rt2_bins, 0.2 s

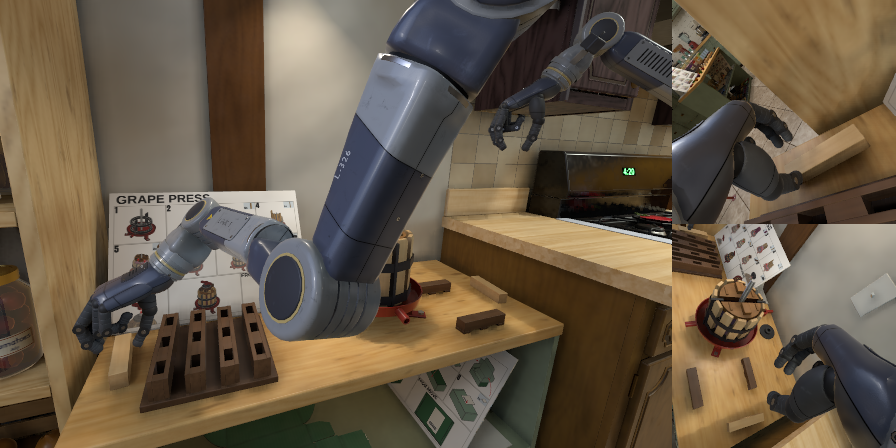R 387 -209 402, 0 1 -100, 71 71 0, 29, tips 15 25 124, 24 69 125, 7 68 125, -10 40 66, -22 39 59. L 423 560 67, -3 17 -98, 12 -98 -17, 38, tips 15 -20 125, 24 -73 125, 7 -73 126, -10 -40 66, -22 -39 60. Base. Camera -131 421 383, 90 -38 -23, -38 -92 4

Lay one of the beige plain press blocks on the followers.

0 128 128 128 128 128 128 178 128 128 128 128 128 128 128 128 128 128 128 128 128 128 128 127 128 120 128 128 128 155 128 128 128 128 128 128 128 128 128 128 128 128 128 128 128 128 128 128
